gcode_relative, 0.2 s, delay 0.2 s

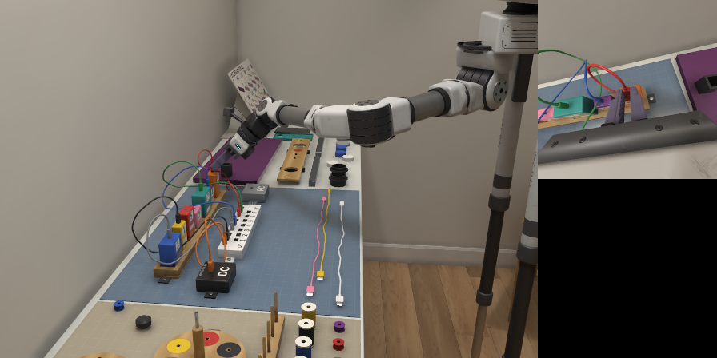R 931 -22 877, 72 0 -69, 0 -100 0, 11. Base. Camera 551 1435 1381, 15 -93 -34, -99 -15 -2

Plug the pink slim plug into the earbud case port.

G91 G1 X0.0 Y0.0 Z0.0 A0.0 B0.0 C0.0 S26.2
